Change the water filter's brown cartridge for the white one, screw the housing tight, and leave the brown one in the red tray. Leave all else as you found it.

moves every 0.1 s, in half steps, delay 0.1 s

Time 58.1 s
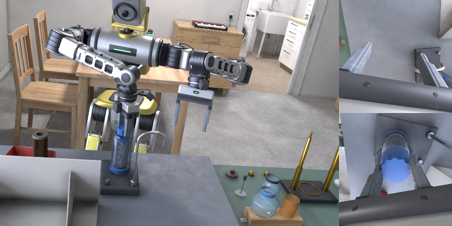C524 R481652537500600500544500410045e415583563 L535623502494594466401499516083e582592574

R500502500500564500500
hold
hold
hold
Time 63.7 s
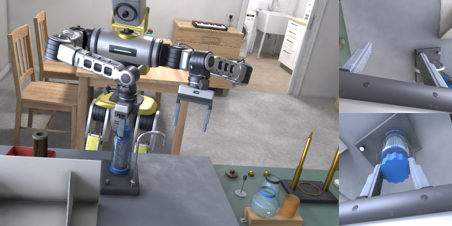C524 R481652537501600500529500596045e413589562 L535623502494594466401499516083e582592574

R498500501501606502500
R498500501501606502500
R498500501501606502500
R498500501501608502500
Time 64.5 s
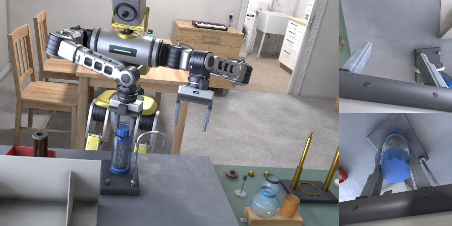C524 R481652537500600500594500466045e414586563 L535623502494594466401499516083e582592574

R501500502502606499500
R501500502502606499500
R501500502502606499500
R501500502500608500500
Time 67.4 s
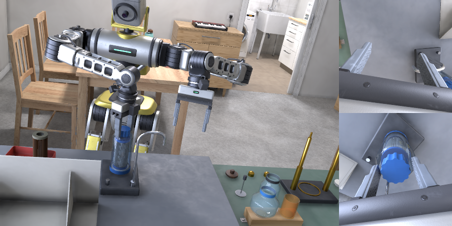C524 R481652537500600500544500590057e413589562 L535623502494594466401499516083e582592574

R500500500500394500500
R500500500500394500500
R500500500500394500500
R500500500502394499500
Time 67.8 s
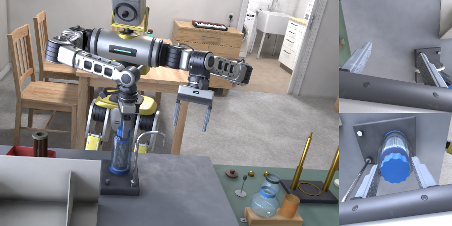C524 R481652537500600500466500594057e413591562 L535623502494594466401499516083e582592574

R500500500502394499500
R500502500500394500500
R500500500499394498500
R500500500500394500500
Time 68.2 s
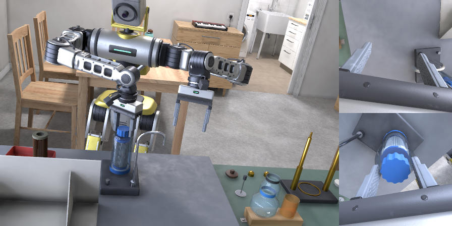C524 R481653538500600500409500541057e413592562 L535623502494594466401499516083e582592574

R500500500500394500500
R500500500500402500500
R500500500500440500500
R500500500500478500500
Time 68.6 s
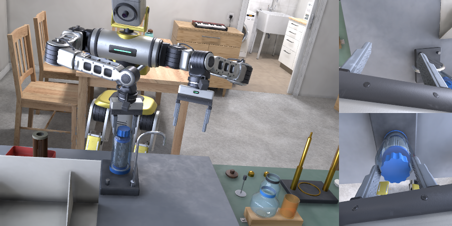C524 R481652538500600500407500464057e413593562 L535623502494594466401499516083e582592574

hold
R500500500500500500460
R500500500500502500460
R500500500500502500490
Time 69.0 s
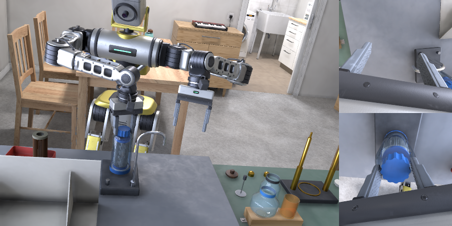C524 R481652538500600500411500455045e413593562 L535623502494594466401499516083e582592574

R500500500500500500490
R500500500500506500490
R500500500500544500500
R500500500500582500500
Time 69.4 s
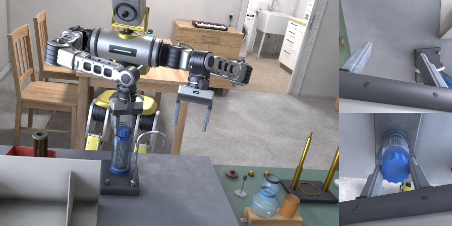C524 R481652537500600500410500457045e413593562 L535623502494594466401499516083e582592574

R500500500500598500500
R500500500500602500500e500490500
R500500500500602500500
R500500500500602500500
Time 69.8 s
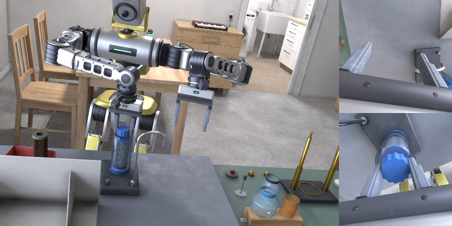C524 R481653538500600500403500524045e413592562 L535622502494594466401499516083e582591574

R500500500500602500500
R500500500500602500500
R500500500500602500500
R500500500500602500500
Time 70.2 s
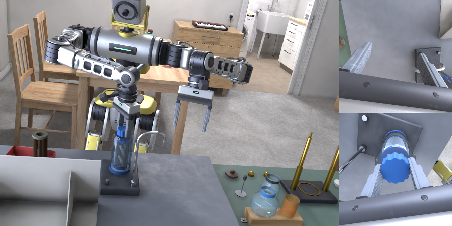C524 R481653537500600500448500585045e413591562 L535623502494594466401499516083e582591574

R500500500500602500500
R500500500500602500500
R498500501500602500500e503486501
R498500501500602500500
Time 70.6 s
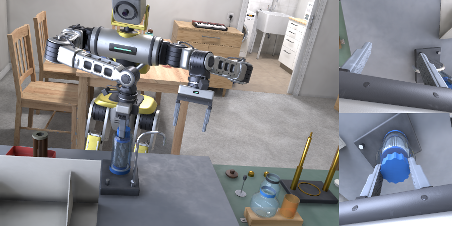C524 R481653537500600500522500597045e413591562 L535623502494594466401499516083e582591574

R500500500500602500500
R500500500500602500500
R500500500500602500500
R500500500500602500500
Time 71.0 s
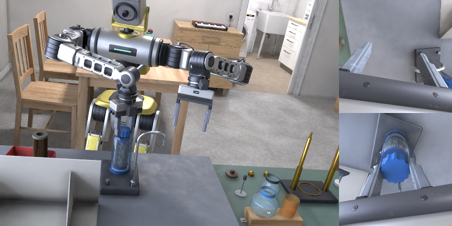C524 R481653537500600500584500554045e414588562 L535622502494594466401499516083e582591574

R500500500500602500500
R500500500500602500500
R500500500500602500500
R501500502500602500500
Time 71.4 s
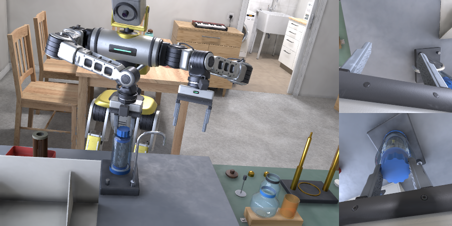C524 R481653537500600500598500480045e414587562 L535623502494594466401499516083e582591574

R501500502500602500500
R500500500500596500500
R500500500500576500500
R500500500500552500500
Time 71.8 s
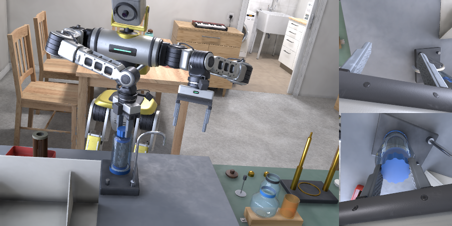C524 R481653537500600500558500418045e414585563 L534623502494594466401499516083e582591574

R500500500500528500500
R500500500500518500500
hold
hold
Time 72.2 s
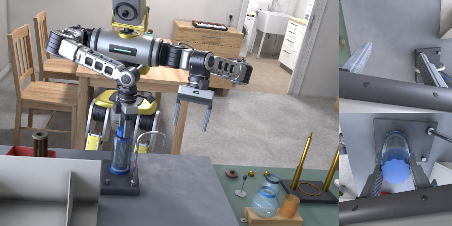C524 R481653538500600500541500409046e414584563 L535623502494594466401499516083e582591574

R497500499500510500520
hold
hold
hold
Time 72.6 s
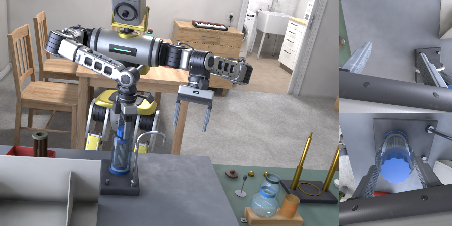C524 R481653537500600500538500407066e414584563 L535623502494594466401499516083e582591574

R503496501
R501480502500502500500
R498460501
R491440504499498498500
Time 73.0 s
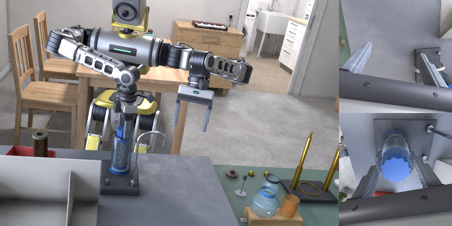C524 R481651538500600500536500407066e414583563 L535623502494594466401499516083e582591574

R484430512496494497508
R468442527488486495500
R456460537482480491507
R445468542481476489500
